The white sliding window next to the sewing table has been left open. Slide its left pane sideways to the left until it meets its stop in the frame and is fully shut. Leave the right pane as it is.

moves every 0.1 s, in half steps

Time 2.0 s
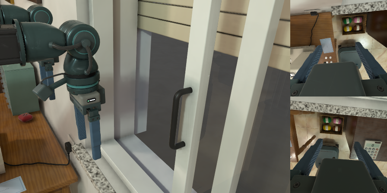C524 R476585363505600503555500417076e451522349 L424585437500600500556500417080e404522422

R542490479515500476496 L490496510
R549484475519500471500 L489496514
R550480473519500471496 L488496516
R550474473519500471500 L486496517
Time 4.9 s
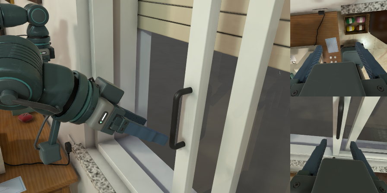C524 R510558340569556546556500417056e443522304 L418585446500600500556500417080e398522430

R527500521500500503485
R539504529499500504500
R542504532497500503485
R537502527
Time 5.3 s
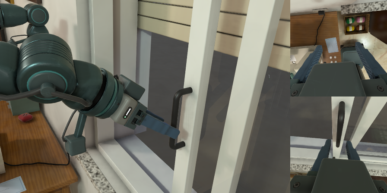C524 R518559346567558545556500417035e451522310 L418585446500600500556500417080e398522430

R526500519499500501494
R516498512
R509496505
R503496503
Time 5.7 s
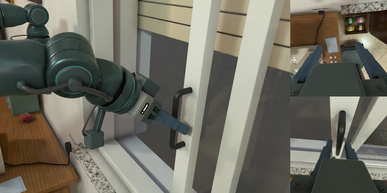C524 R523560349567559545556500417029e457522313 L418585446500600500556500417080e398522430

R499496499500500500470
hold
hold
hold
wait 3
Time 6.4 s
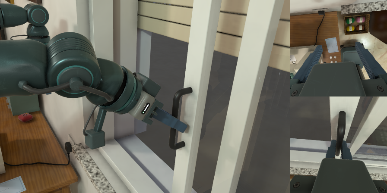C524 R523560349567559545556500417011e457522313 L418585446500600500556500417080e398522430

R490496510
R481496523
R467496546501498501500
R452496568501496501500
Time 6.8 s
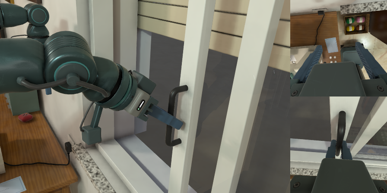C524 R521560352567559544555500417012e455522316 L418585446500600500556500417080e398522430

R438496588501494501500 L496498504
R431496598501492501500
R430496599501492501500
R431496598501492501500
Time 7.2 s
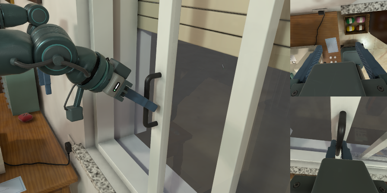C524 R508560372566559546558500418012e445522329 L418585446500600500556500417080e398522430

R431496598501492501500
R431496598501492501500
R430496599501492501500 L496496502
R430496599501492501500
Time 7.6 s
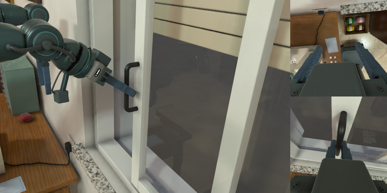C524 R496560390564559548561500420012e436522344 L418585446500600500556500417080e398522430

R430496599501492501500
R430496599501492501500
R431496598501490501500
R431496598
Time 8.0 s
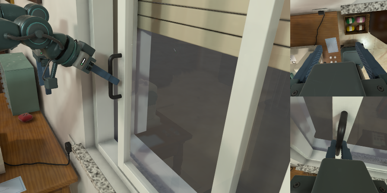C524 R483560409562560551564500423011e426522359 L418585446500600500556500417080e398522430

R431496601501492501500
R433496599501492501500
R438496590501492501500
R445496580503492500500
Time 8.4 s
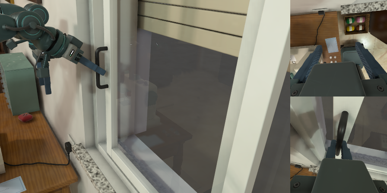C524 R473560425560560553566500425012e417522373 L418585446500600500556500417080e398522430

R455494565
R464494552503494500500
R477494533
R486494517
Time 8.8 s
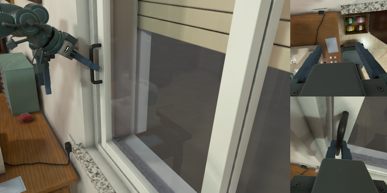C524 R466560434559560554568500427012e413522381 L418585446500600500556500417080e398522430

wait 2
R492494509
R490494513
R488494516
R486494517
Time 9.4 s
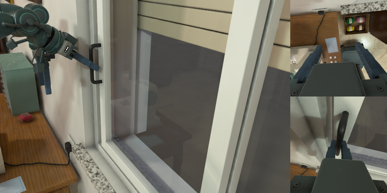C524 R466560435559559555568500427011e412522381 L418585446500600500556500417080e398522430

R485494519
R486494517
R486494517
R486494517
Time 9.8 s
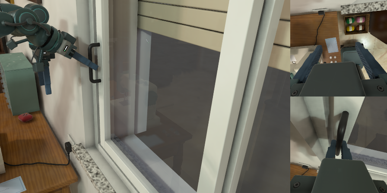C524 R465560437559559555568500427011e412522383 L418585446500600500556500417080e398522430

R486494517
R486494517 L497496500
R488494516
R486494517
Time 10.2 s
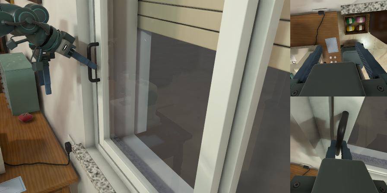C524 R464560438559559555568500427011e411522385 L418585446500600500556500417080e398522430

R486494517
R486494517
R485494519
R482494522
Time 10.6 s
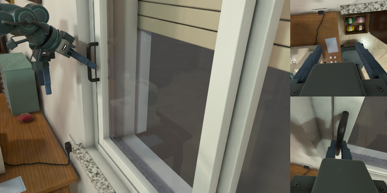C524 R463560439559559555568500427011e410522385 L418585446500600500556500417080e398522430

R496496502500500500500
hold
L496496502
hold
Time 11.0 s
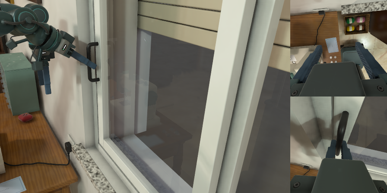C524 R463560439559559554568500427011e410522385 L417585447500600500556500417080e398522431

R494496506500498500500 L500496497
hold
R497496500500500500500
hold
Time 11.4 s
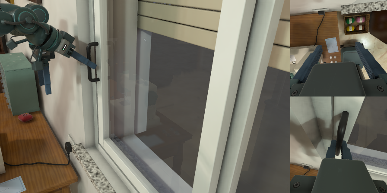C524 R463560439559559554568500427011e410522385 L418585446500600500556500417080e398522430

R499496499
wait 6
R499496499500500500516
hold
hold
hold
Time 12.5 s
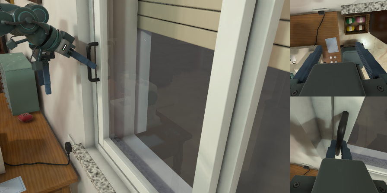C524 R463560439559560554568500427017e410522385 L418585447500600500556500417080e398522430

hold
hold
R494494494
R486494489501498501500
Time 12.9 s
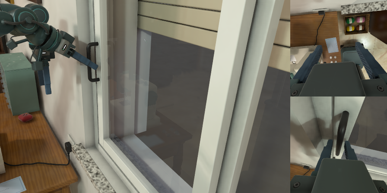C524 R463560439559559554568500427027e410522385 L418585447500600500556500417080e398522430

R473494479501498501522
R457494461
R442496448500500500540
R435496438500500500540
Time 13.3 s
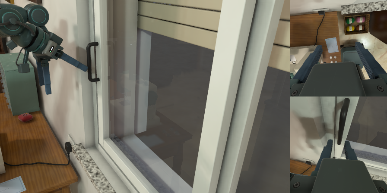C524 R455560432558559555568500427027e402522377 L418585447500600500556500417080e398522430

R436496439500500500540
R448496447500500500540
R459496458500500500531
R473498474
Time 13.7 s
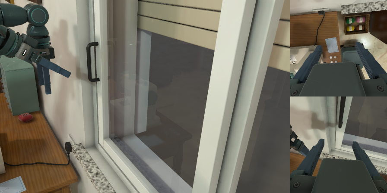C524 R443560421559559555569500427067e391522366 L418585447500600500556500417080e398522430

R484498485
R493496493
hold
hold
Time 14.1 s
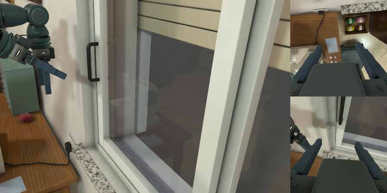C524 R441560419559559555569500427080e389522364 L418585447500600500556500417080e398522430

hold
hold
hold
hold
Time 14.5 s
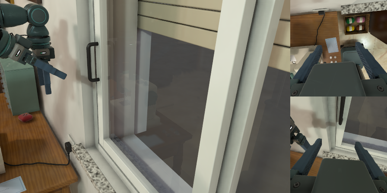C524 R441560419558559555569500427080e389522364 L418585447500600500556500417080e398522430

R498496496
hold
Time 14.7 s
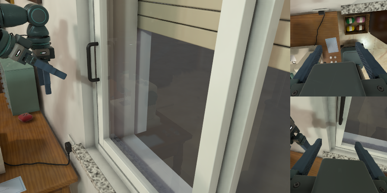C524 R441560419558559555569500427080e389522364 L418585447500600500556500417080e398522430

hold
hold
hold
hold
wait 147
done
